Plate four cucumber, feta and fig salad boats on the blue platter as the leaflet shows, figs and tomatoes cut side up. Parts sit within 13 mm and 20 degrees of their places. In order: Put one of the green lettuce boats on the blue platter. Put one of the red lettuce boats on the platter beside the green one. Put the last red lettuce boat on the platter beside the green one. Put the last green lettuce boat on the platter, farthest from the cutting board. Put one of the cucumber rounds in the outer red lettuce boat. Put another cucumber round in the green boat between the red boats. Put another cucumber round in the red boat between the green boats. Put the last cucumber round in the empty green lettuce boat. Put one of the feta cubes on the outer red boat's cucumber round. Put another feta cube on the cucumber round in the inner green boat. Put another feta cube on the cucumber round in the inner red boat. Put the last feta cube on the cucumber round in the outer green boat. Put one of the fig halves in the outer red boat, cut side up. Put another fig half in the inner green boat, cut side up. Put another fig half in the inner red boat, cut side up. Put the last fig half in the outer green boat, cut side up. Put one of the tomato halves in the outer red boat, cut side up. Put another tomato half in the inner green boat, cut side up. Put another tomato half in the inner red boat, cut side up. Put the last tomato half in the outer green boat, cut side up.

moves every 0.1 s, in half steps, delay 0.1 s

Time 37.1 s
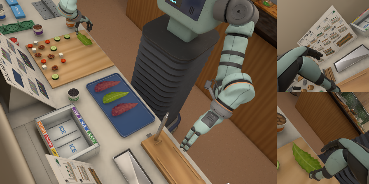C548 R459702523500600500573500568057t513504605i518574605m503574605e462618561 L570651345500600500568500573080t513510603i518411604m503410605e614659404

hold
hold
hold
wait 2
R502498500
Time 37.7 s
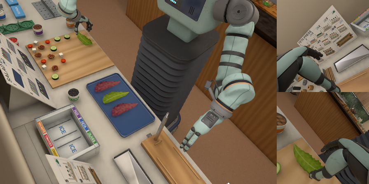C548 R459703524500600500574500568057t513504605i518574605m503574605e463619562 L570652345500600500568500573080t513510603i518411604m503410605e614659404

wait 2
R504510499t500497500i500503500m500503500
R508526501i500504500
R510542502
R509550503
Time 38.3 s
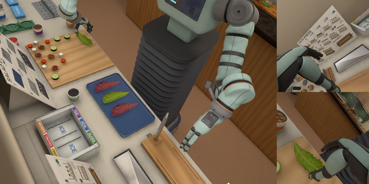C548 R459706524500600500574500568061t513503605i518576605m503576605e463621561 L570652345500600500568500573080t513510603i518411604m503410605e614659404

R506544501
R504532501
R502516502500500502500
hold
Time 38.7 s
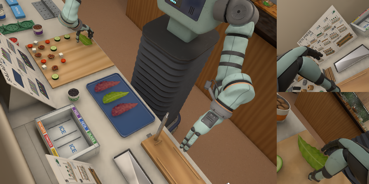C548 R460716524501600500574500568063t513502605i518577605m503577605e464628559 L570652345500600500568500573080t513510603i518411604m503410605e614659404

hold
Rt500504500i500493500m500494500
Rt500510500i500488500m500489500
Rt500511500i500487500m500488500
